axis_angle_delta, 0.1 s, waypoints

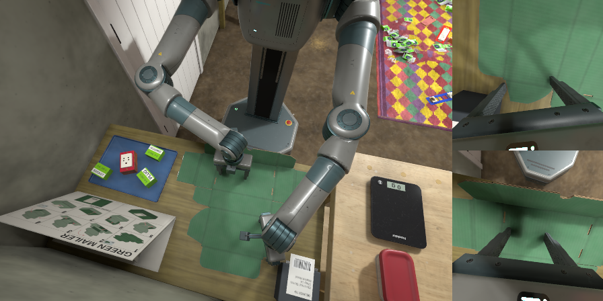R 607 2 15, 0 0 -100, -13 99 0, 91. L 805 189 14, -2 -1 -100, -89 -45 2, 119. Base. Camera 897 99 896, -39 -16 -91, -32 95 -3

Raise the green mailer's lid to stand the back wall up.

right position: -0.1 -0.1 -1.4; rotation: -0.76 -0.16 0.63 0.4; gripper: 9.1
left position: -0.5 -0.3 -0.1; rotation: -0.73 0.14 -0.67 0.7; gripper: 11.9
base: 0.0 0.0 0.0
